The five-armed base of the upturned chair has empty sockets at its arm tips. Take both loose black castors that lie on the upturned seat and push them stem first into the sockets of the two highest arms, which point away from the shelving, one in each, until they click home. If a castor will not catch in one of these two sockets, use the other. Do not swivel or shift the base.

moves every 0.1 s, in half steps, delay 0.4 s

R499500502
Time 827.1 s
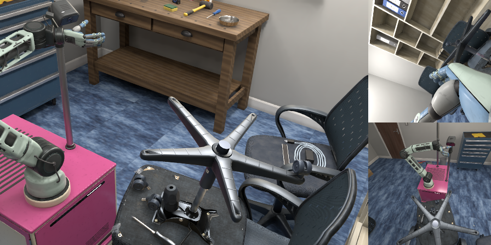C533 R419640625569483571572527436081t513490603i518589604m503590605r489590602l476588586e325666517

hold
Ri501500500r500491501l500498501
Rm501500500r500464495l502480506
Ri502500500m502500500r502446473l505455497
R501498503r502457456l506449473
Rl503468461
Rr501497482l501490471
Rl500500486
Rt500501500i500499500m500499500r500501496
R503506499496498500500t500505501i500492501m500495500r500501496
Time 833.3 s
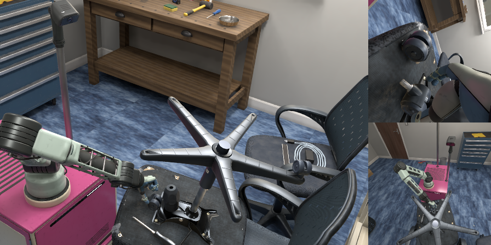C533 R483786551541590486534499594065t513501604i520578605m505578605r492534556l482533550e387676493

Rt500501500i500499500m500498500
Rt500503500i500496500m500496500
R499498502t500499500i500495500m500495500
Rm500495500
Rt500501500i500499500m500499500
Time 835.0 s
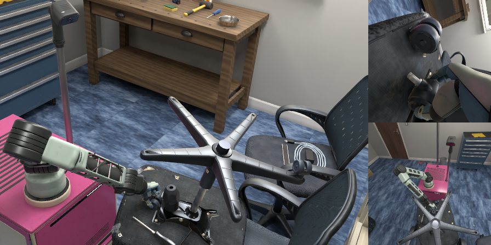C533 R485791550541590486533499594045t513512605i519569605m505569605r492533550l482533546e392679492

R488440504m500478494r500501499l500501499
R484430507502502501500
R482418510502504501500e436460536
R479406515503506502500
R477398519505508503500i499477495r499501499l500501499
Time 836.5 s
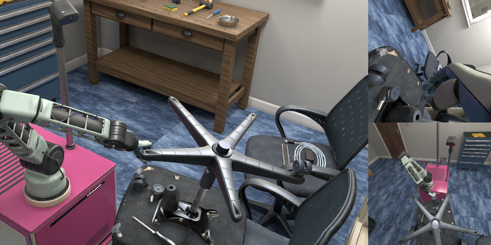C533 R476745557536592487545495589004t513533605i520552606m505548605r491534555l482533549e358660513

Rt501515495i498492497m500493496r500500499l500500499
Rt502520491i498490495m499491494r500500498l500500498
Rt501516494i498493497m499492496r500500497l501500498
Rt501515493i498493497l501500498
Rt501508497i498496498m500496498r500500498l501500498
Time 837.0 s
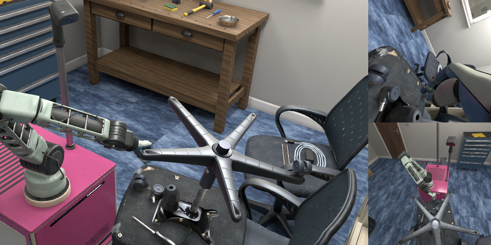C533 R476745557536592487545495589000t513536605i520544606m505543606r491534555l482533550e357660513

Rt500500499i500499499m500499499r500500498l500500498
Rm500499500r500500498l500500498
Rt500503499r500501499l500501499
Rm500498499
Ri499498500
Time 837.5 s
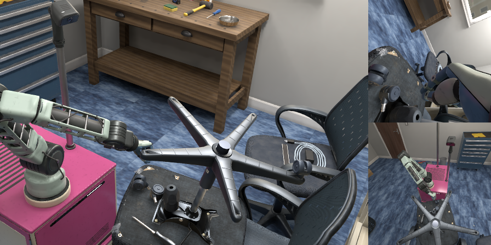C533 R476745557536592487545495589000t513539604i520544605m505542605r492534552l483533547e357660513

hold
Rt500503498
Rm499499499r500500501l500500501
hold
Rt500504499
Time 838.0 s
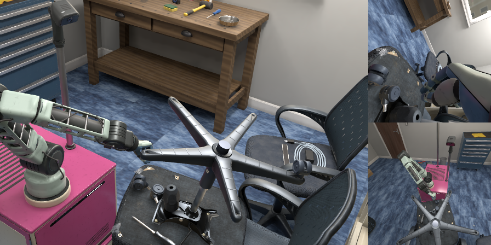C533 R476745557536592487545495589000t513537604i520544606m505542605r492535551l482534546e357660513

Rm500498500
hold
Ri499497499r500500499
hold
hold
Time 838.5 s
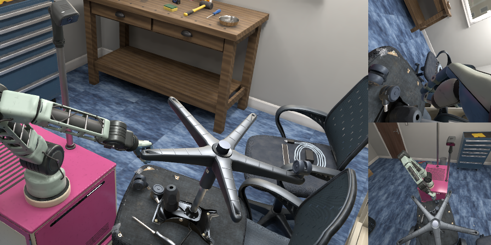C533 R476745557536592487545495589000t513537604i520544606m504542605r492534551l482534547e357660513

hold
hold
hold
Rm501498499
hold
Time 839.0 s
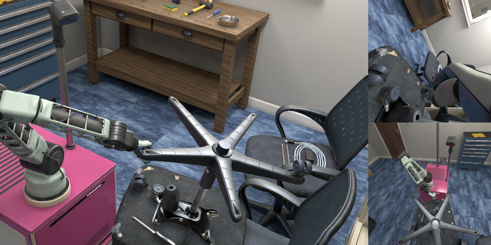C533 R476745557536592487545495589000t513537604i520543606m504542606r492534551l482534547e357660513

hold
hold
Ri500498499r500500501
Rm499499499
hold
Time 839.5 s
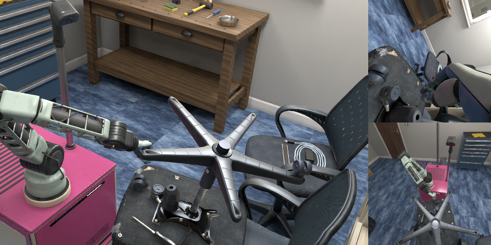C533 R476745557536592487545495589000t513537604i520544606m505542606r492534551l482534547e357660513

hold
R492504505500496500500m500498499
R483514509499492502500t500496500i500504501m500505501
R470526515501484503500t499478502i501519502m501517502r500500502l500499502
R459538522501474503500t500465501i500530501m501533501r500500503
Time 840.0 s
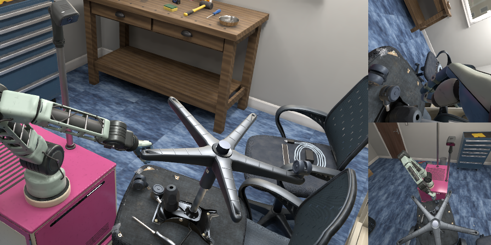C533 R476745557536592487545495589000t513537604i521544605m504542605r492534552l482534547e357660513

R450548526502468501500t500467500i500530499m501532499r500500502l500499502
R447552527502466501500i499519498r500500502
R452546525502468501500i499509498l500500501
R460540520502474501500
R475528515502484501500
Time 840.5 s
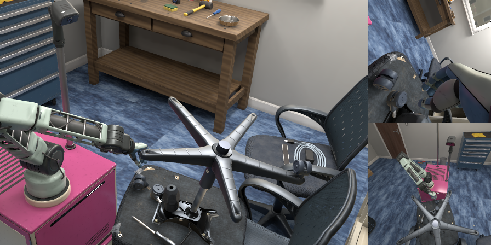C533 R468752561537593493531495595041t513513606i521566607m505566607r492534554l482533548e357667502

R487516511500492500500
R494506506
hold
hold
hold
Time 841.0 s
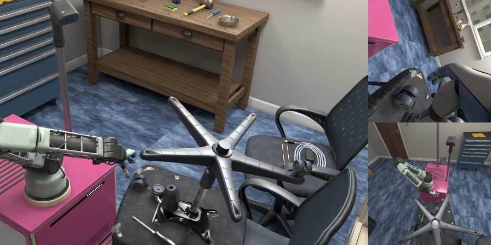C533 R458763566537593503509493599069t513499605i520580605m506580605r492534555l482533550e360676492

R505510508t500502500i500497500m500499500
R511524513t500513501i499492501m500494500r500500499l501500499
R518540520500498500500t500504501i500497501m500498500r500499500l501500500
R523550523t500498499i500501500
R523552521m500502500r500500501l500500501
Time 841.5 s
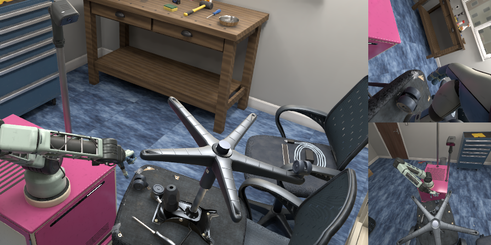C533 R458764567537593503508493599068t513499605i520579605m506580605r492534555l482533550e361676492

R521550515
R518544509
R516538505t500505500i500496500m500496500
R512530503t500507501i500497500m500497500
R508518502t501521499i499491500m499491499r500500498l500500498
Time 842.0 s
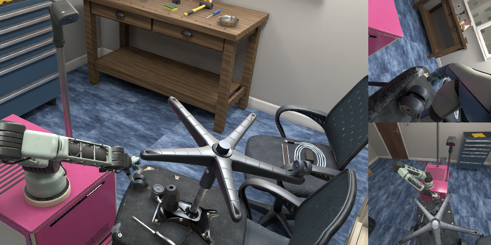C533 R464778572537593504507493599064t513501604i520578605m506578605r492534556l482533550e379678489

R503508502t500505500i500498500m500498500r500500499l501500500
R499502502499500502500t501516498i500491500m500491499r500500498l500500499
Rt499493500i501501500m500501500r500500501l500500501
Rt500504500i500497500m500497500
Rt501521496i499490499m500490498r500500499l500500499
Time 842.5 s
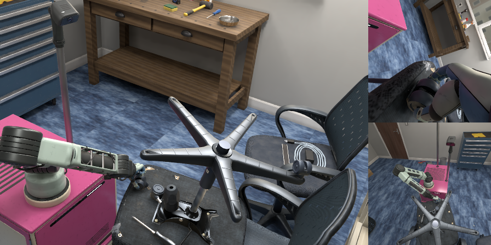C533 R467785572537593504507493599048t513511605i519572605m505572605r492534555l482533549e388681488

Rt503537489i499481498m500482496r500500497
R499498502t504540486i499479497m499480495l501500498
Rt504541485i498477496m499478494r500500498l501500498
Rr500500498
Rt504541484r500500498l500500498
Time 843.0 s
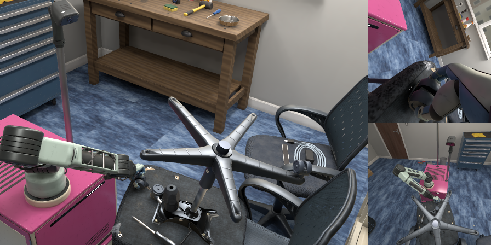C533 R467785572536593503507493600045t513513604i520571605m506571605r492534554l482533549e388681489

Rr500500498l500500498
hold
Rr500500498l500501498
R502492501
R504482500
R507466500500502500500r500501499l500501499
R509452496500504500500
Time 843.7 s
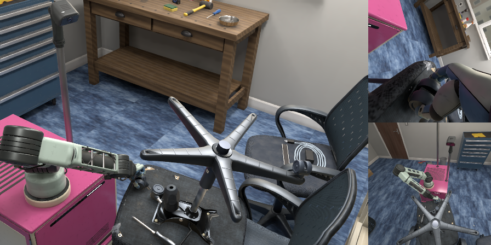C533 R467785572536593503507494600045t512513605i519570605m505570605r492534550l482533545e388681489

R512436491502510501500e458470524
R514426485504520505500e448458536
R513414478504532509500r499501499e436446553
R513408470503540514500
R512400461504546516500
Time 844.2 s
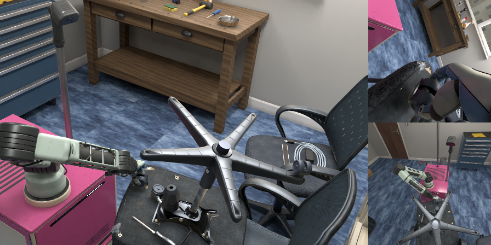C533 R469777571536593503510493599045t513513605i519570605m505570605r492535548l482535543e381676492

R509396454504550516500
R506396450505552519500
R505400452507552520500
R505402452507552520500
R505402452508554519500
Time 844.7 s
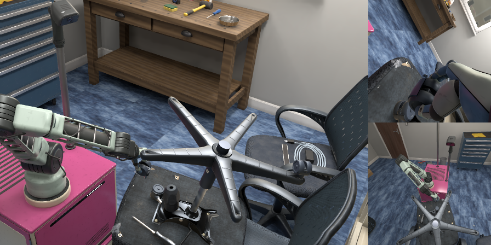C533 R472753562524597496544493589045t512513605i519570605m505570605r491535547l482535543e362660512

R506404455509554517500
R507402453509556517500
R506404455508554514500
R506402455508556514500e502488555
R506404455507556511500e510490546
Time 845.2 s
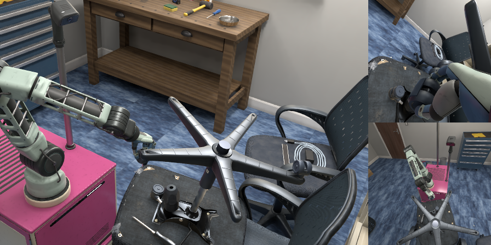C533 R473729550505600495579499561045t512513605i519570605m505570605r491535547l482535543e353649536

R509406454506556510500e518490544
R511404451504558509500e528490540
R513404447501556510500e538490537
R513408440501554510500
R516412435499554509500
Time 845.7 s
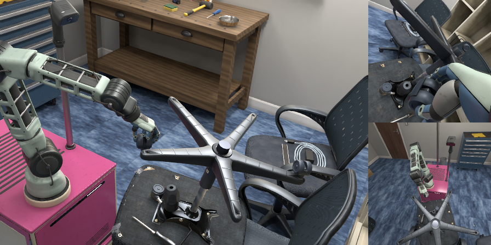C533 R475700536491599506599509508045t512513605i519570605m505570605r491535547l482535543e353644557

R520422423499550509500
R522436416499546509500
R525458419499538509500
R528478430500528507500
R523492453500518504500
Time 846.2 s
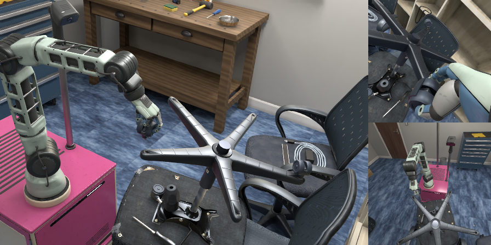C533 R479676520487598513589518458045t512513605i519570605m505570605r491535547l482535543e370642566

R513498475499510502500
R504498489
R501498498
hold
hold
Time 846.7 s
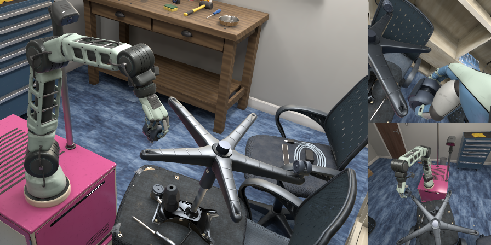C533 R486669502485597518573523435045t512513605i519570605m505570605r491535547l482535543e392644570

hold
hold
R496496502t503540484i499478496r500501500
hold
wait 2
R493508508
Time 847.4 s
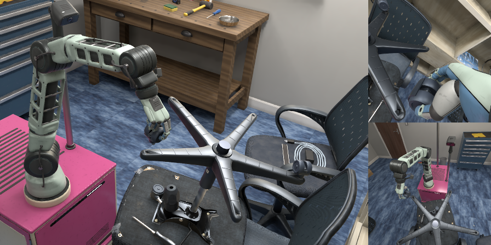C533 R486669501485597518572523435045t512513605i519570605m505570605r491536547l482535543e393644570

R488520516
R484528523498500499500
R484534523
R487528518498500499500
R490522508
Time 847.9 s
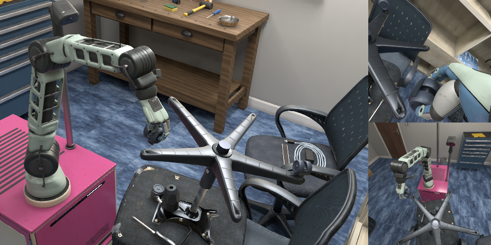C533 R485671502485597518572523435045t511513604i520570605m505570605r491536547l482535543e389644570

R492516505
R493512503
R495508501
R494506499
R496504500
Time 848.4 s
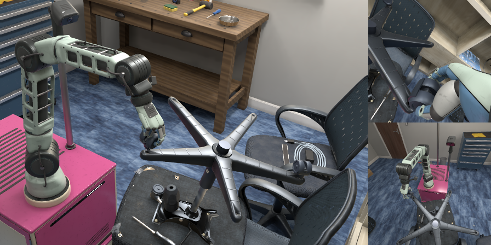C533 R482679506485598517572522434045t511513604i520570605m505570605r491536547l482535543e381642569

R496502500
hold
Rt505540484
hold
hold
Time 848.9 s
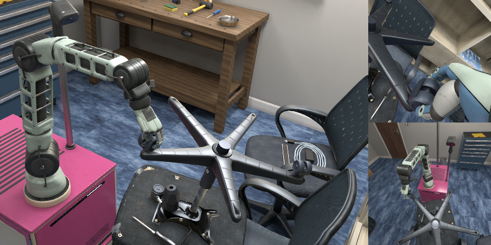C533 R481681505485598517572522434045t511513604i520570605m505570605r491536547l482535543e379642568

R506498510
R514500520
R518504525
R515508525
R508516521
R502520515
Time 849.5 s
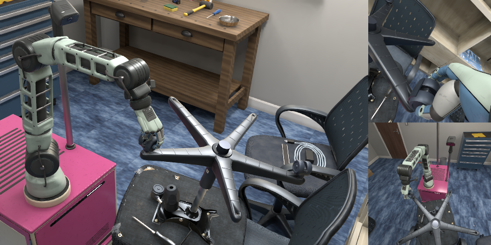C533 R482681507485598517572522434045t512513604i520570605m505570605r491536547l482535543e380642569

R499522509
R494520506
R493518503
R492520502
R493520503
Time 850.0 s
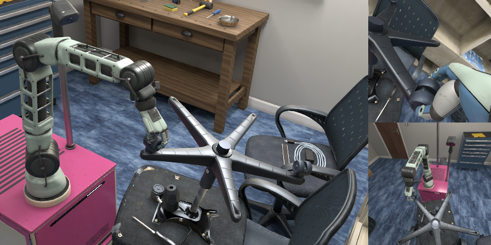C533 R485687511485598517572522434045t512513604i520570605m505570605r491536547l482535543e379642569

hold
R495510501
R497500501
R498492499
R501486498
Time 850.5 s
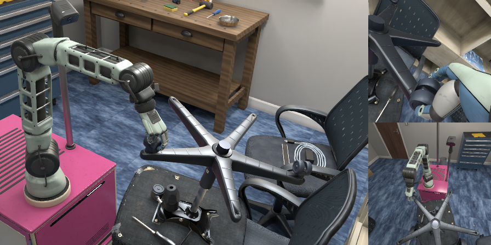C533 R485687512486598516572521434044t512513604i520570605m505570604r491536547l482535543e378642569

R500486500
hold
hold
hold
Rt502522495i499489499m500489498
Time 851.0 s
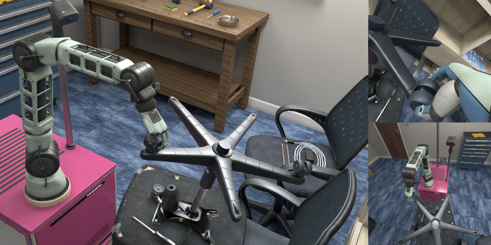C533 R485686511485597517572522434045t512513604i520570605m505570605r491536547l482535543e380642569

Rt500501500i500499500m500499500
Rt500499500i500501500m500501500
Rt500498500i500502500m500502500
Rt500497500i500504500m500503500
Rt500490499i500508500m500508500r500500501l500500501
Rt500492500i500506500m500506500r500500503l500499503
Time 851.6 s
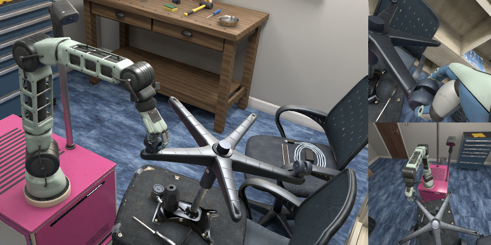C533 R485686511486598517572522434048t512511604i520571605m506572606r491536547l482535543e379642569

Rt500496500i500501500m500502500r500499504
Ri500496500m500497500r500497504l501498503
Rm500496500r500498504l501499503
Rt500501500r500499504l501499502
hold
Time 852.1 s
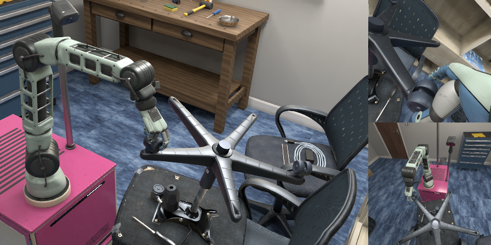C533 R485685511485598517572522434064t512502604i520579605m506579606r491536550l482534546e380642569

Rl500500501
R500492500t500492500i500509500m500509500l500500501
R500484500t500490500i500510500m500510500l500500501
R506470501l500500501
R514452504500502500500
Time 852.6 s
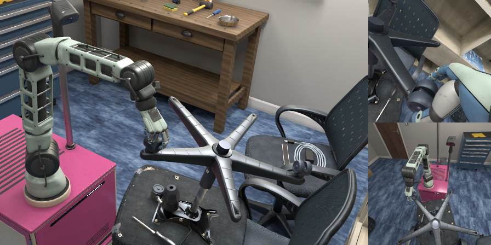C533 R485685511485598517572522434059t512503604i520575605m506575606r492534555l482532549e380642569

R526446515498506499500
R536448533496510500500
R542464558495516501500
R539488579492524505500e526504527
R523512591490532508500
